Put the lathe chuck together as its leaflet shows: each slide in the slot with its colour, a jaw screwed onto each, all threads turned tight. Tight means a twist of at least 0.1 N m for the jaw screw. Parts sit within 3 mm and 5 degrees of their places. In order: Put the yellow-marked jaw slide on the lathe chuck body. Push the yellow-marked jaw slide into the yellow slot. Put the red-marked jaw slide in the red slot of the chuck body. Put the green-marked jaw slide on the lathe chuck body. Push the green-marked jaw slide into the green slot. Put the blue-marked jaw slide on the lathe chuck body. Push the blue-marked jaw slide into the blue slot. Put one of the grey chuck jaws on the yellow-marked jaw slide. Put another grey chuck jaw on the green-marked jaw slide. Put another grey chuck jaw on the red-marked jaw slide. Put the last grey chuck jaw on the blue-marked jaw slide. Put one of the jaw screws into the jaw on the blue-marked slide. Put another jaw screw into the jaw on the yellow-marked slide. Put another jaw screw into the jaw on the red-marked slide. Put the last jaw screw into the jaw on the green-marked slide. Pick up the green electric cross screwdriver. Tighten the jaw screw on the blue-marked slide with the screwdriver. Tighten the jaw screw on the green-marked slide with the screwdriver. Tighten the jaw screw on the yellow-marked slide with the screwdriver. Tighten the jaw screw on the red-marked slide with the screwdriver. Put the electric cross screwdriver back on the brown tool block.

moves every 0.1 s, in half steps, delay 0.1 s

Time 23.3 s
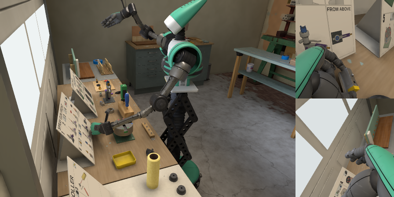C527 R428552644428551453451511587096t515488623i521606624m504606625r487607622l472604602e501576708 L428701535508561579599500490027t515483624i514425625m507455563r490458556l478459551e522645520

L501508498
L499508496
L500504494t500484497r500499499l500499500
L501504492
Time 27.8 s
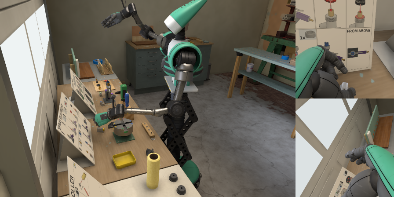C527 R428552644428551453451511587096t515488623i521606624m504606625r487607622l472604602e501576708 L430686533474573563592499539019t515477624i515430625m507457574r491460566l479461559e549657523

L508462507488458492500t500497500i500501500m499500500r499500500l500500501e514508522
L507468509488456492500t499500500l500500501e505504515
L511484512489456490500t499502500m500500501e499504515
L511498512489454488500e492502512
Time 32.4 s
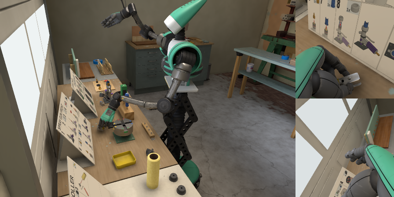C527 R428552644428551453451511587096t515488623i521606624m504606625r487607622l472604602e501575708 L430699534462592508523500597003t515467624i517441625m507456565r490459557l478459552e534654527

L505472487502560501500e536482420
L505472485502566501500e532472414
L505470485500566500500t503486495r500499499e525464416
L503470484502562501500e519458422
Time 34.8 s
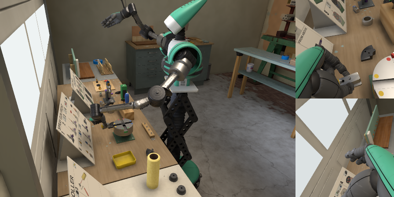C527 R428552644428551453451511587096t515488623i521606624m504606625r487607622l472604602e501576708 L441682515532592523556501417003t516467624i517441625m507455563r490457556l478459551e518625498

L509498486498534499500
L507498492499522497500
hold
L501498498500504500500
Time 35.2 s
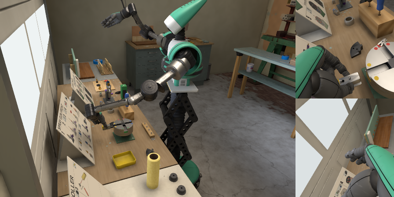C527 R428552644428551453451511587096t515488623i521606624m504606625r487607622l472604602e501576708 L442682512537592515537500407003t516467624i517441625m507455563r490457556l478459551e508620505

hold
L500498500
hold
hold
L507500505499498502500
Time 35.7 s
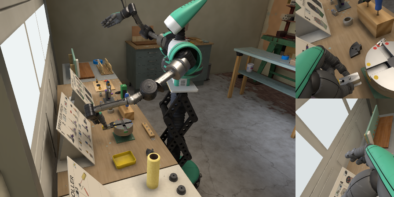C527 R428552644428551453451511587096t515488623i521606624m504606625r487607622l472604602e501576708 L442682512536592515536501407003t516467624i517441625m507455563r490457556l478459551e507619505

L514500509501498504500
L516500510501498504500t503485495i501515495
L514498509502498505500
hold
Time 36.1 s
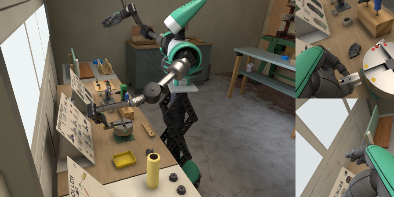C527 R428552644428551453451511587096t515488623i521606624m504606625r487607622l472604602e501576708 L444682513534593515537501407003t516467624i516441625m507455563r490457556l478459551e512623501

L503498503
hold
hold
hold
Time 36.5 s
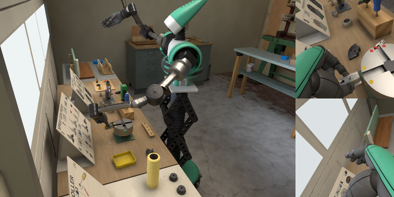C527 R428552644428551453451511587096t515488623i521606624m504606625r487607622l472604602e501576708 L445682514533593516538502407003t517467624i516441626m507455563r490457556l478459551e515624500

hold
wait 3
L501498503
L502498501500502500500
L502498501502504501500t501485495
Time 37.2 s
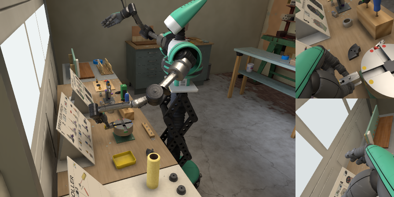C527 R428552644428551453451511587096t515488623i521606624m504606625r487607622l472604602e501576708 L445682514533593516538502407003t517467624i516441626m507455563r490457556l478459551e515624500

L500498500502506501500
L502498501502506501500
L502500501502506501500
L502500501502506501500
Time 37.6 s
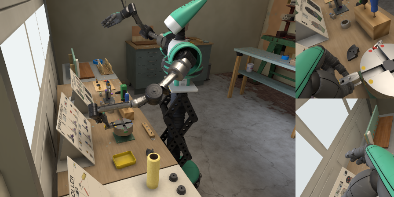C527 R428552644428551453451511587096t515488623i521606624m504606625r487607622l472604602e501576708 L446682514533593516534504406003t517467624i516441626m507455563r490457556l478459551e514624500

hold
L502498501500504500500
L504498501500504500500
L508498503502504501500t500485495i503516494
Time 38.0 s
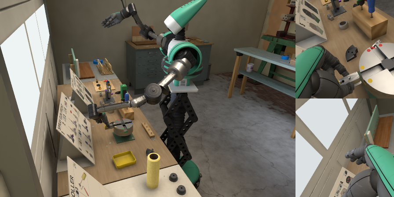C527 R428552644428551453451511587096t515488623i521606624m504606625r487607622l472604602e501576708 L446682514533593515531505405003t517467624i516441626m507455563r490457556l478459551e513623501

L509498503
L511498504
L511498504
L511500504
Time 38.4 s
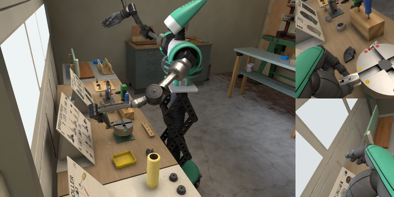C527 R428552644428551453451511587096t515488623i521606624m504606625r487607622l472604602e501576708 L447682515533593516529505405003t515467624i516441626m507455563r490457556l478459551e514624500

L509500503
L511500504
L511500504
L509500503
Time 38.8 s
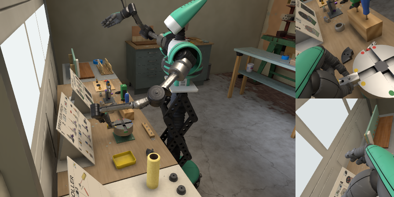C527 R428552644428551453451511587096t515488623i521606624m504606625r487607622l472604602e501576708 L450682516533593515529505405003t515467624i516441626m507455563r490457556l478459551e517626498

hold
hold
hold
Lt501493498i501508498
Lt500499500i500500501
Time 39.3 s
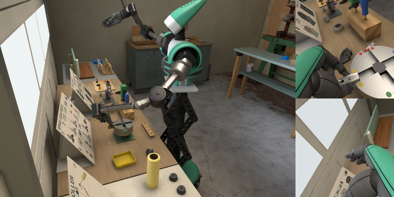C527 R428552644428551453451511587096t515488623i521606624m504606625r487607622l472604602e501576708 L451682516533593515530505405003t515467624i516441626m507455563r490457556l478459551e519626498

Lt500501500i500499500
Lt500501500i500499499
Lt500502500i500498499
Lt501502500i500497500
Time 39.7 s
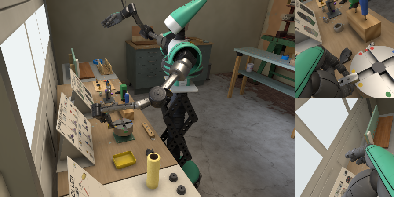C527 R428552644428551453451511587096t515488623i521606624m504606625r487607622l472604602e501576708 L451682516533593515529505405006t515469624i516439626m507455563r490457556l478459551e519626498

Lt500505500i499494500m500500503r500500503l500501501
Lt500504500i499496500m500500505r500501504l501502505
Lt500502500m500503506r500502507l500501504
Lm500501506
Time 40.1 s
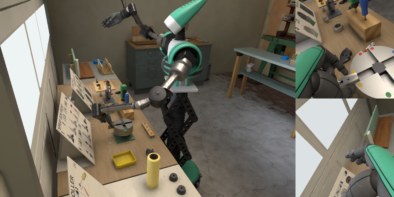C527 R428552644428551453451511587096t515488623i521606624m504606625r487607622l472604602e501576708 L451682516533593515529505405013t515473624i515434626m507456567r490458559l478460554e519626498

Lm500499504r499499503l500500502
Lm499499504r500500502
L491500495r500500502
L476500490r500501502l500500502
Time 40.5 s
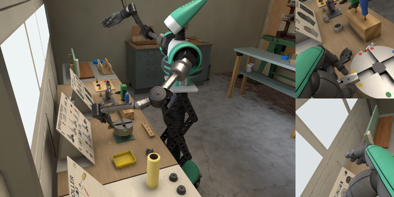C527 R428552644428551453451511587096t515488623i521606624m504606625r487607622l472604602e501576708 L451682516533593515529505405013t515473624i515434626m506457573r490459564l478460557e519626498

L464500483m500500501
L459500477
L471502473498500499500l501500501
L492504468
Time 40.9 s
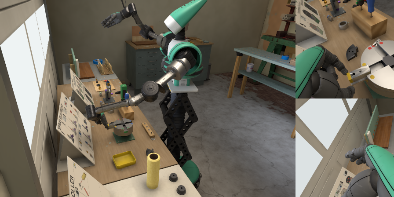C527 R428552644428551453451511587096t515488623i521606624m504606625r487607622l472604602e501576708 L444683513533593516530506405013t515473624i515433626m506457574r490460566l478460559e509621504

L508506471
L515504488l500501501
L521502501
L521500505
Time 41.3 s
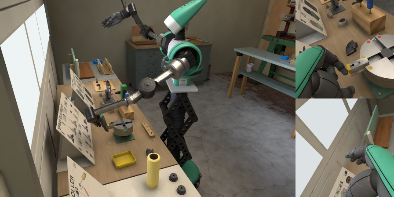C527 R428552644428551453451511587096t515488623i521606624m504606625r487607622l472604602e501576708 L445684509534593515530505405013t515473624i515433626m506457574r490460566l478461560e505618507

L521500507
L518500508
L518500508
L518500508i500500499
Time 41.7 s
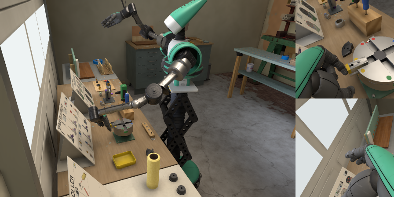C527 R428552644428551453451511587096t515488623i521606624m504606625r487607622l472604602e501576708 L449684510533593515530505405013t515473624i515434626m506457574r490460566l478461560e513623501

L519500507e526506479
L519498507
L515498505
hold
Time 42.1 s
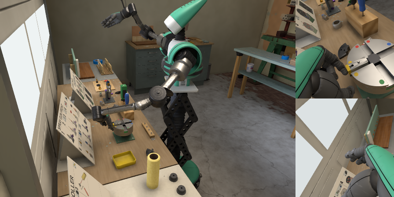C527 R428552644428551453451511587096t515488623i521606624m504606625r487607622l472604602e501576708 L453684511533593515530505405013t515473624i515434625m506457574r490460566l478461560e519625496

L502500501i499500501
hold
hold
L491484497t500503500i500498500
L482468496499498502500
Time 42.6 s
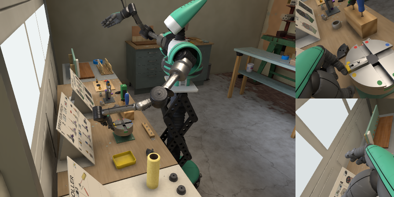C527 R428552644428551453451511587096t515488623i521606624m504606625r487607622l472604602e501576708 L453684512534593515530505405013t515473624i515433626m506457574r490460566l478461560e520626496

L487456508498492506500t500502500
L502454524497486508500
L522456541494480511500i500499500
L533458556494476513500
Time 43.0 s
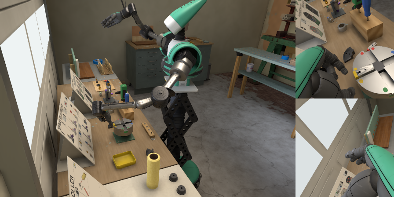C527 R428552644428551453451511587096t515488623i521606624m504606625r487607622l472604602e501576708 L451676513530594515534504406016t515476624i515432626m506457574r490460566l478461560e523624493

L543468570494474513500
L546478580493472514500
L548496587491472514500e572474464
L548514587491472514500
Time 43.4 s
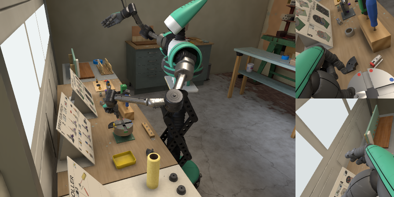C527 R428552644428551453451511587096t515488623i521606624m504606625r487607622l472604602e501576708 L459669527518597513550502414017t515476624i515431626m506457574r490460566l478461560e541623483

L546540582489470513500
L542560574489470513500
L534566561489474513500
L527566550490476511500
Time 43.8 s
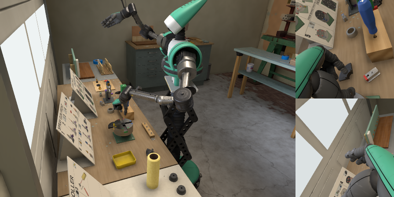C527 R428552644428551453451511587096t515488623i521606624m504606625r487607622l472604602e502575708 L467677544507599507567501426017t515476624i515431626m506457574r490460566l478461560e551620479

L521556537491480507500
L515542529492486506500
L507524515494492504500
hold
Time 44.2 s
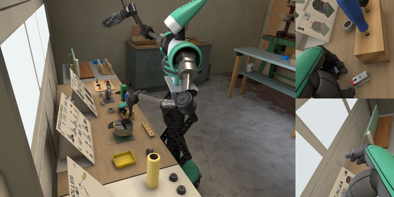C527 R428552644428551453451511587096t515488623i521606624m504606625r487607622l472604602e501575708 L472688552501600501577500436017t515476624i515431626m506457574r490460566l478461560e554627483

hold
hold
hold
L494514504
L488528509500502500500
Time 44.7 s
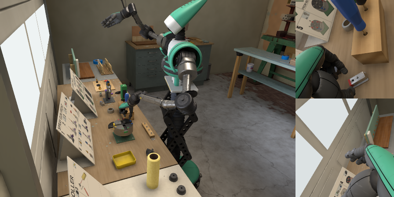C527 R428552644428551453451511587096t515488623i521606624m504606625r487607622l472604602e501575708 L472689552500600500578500437017t515476624i515431626m506457574r490460566l478461560e554628483

L488536511500504500500
L488538509498504499500
L492538506
L497538503500502500500
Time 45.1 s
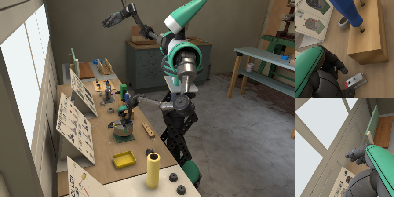C527 R428552644428551453451511587096t515488623i521606624m504606625r487607622l472604602e501575708 L469696554500600500577500436017t515476624i515431626m506457574r490460566l478461560e552633487

L499534502
L500526500
L502514501
hold
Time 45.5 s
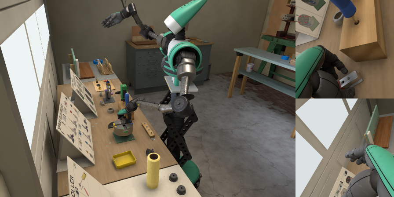C527 R428552644428551453451511587096t515488623i521606624m504606625r487607622l472604602e501575708 L469703554500600500576500435017t515476624i515431626m506457574r490460566l478461560e552635489

L500500500
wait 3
Lt500495500i500506500
L497498501
Lt500495500i500507500
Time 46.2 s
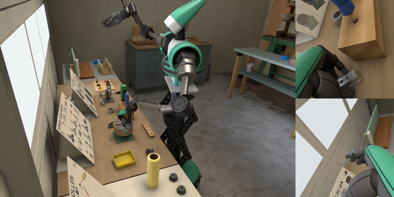C527 R428552644428551453451511587096t515488623i521606624m504606625r487607622l472604602e501575708 L469704554500600500576500435013t515473624i515434626m506457574r490460566l478461560e552636489

Lt500495500i500507500
Li501507500
Lt500496500
Lt500498499i501505498
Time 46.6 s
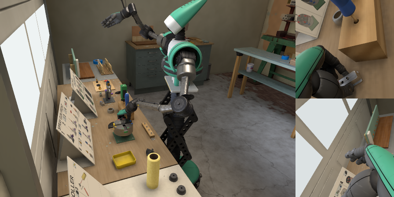C527 R428552644428551453451511587096t515488623i521606624m504606625r487607622l472604602e501575708 L468704555500600500576500435005t515469625i516440627m506457574r490460566l478461560e552636490

Lt501492497i502511496m500500499r500500499l501499498
Lt501486495i502516494m500500497r500500497
Lt502483495i503516494l501500497
Li503515494m500500497r500500497l501500497
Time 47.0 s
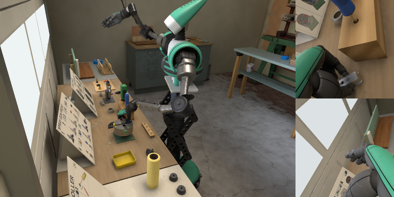C527 R428552644428551453451511587096t515488623i521606624m504606625r487607622l472604602e501575708 L468704554500600500576500435004t515468624i516443625m506456572r490460564l479460558e552636490

Lm500500497r500500497
Lm500500497r500500497l500500498
Lm500500497r500500497l500500498
L500496500500502500500
